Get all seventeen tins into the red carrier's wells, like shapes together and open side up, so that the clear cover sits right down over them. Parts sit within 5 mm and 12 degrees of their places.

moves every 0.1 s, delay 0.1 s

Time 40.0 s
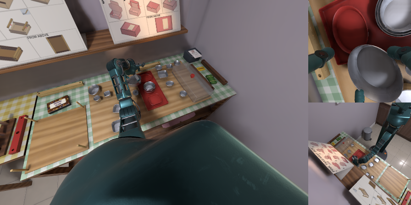C559 R469637393516594529455533417097t500445653i550529653m450529652e470617303 E458559

R535505535501514500500
R529506530501512500500
R519506521501508499500
R511504512501505499500
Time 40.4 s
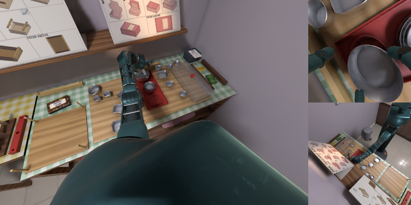C559 R484640406522594525439533428097t500445653i550529653m450529652e474603314 E458559

R504501505501502500500
hold
hold
hold
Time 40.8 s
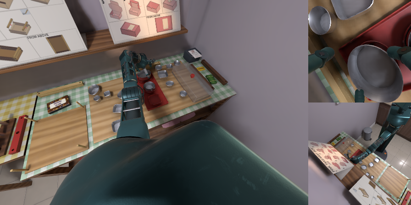C559 R486641409523594525437534430097t500445653i550529653m450529652e475598317 E458559

R499506499500502500500
R500512498500503500500t500499500i490494500m511494500
R500513498500502500500t500497500i496498500m504498500
R500512499t500496500i501500500m499500500
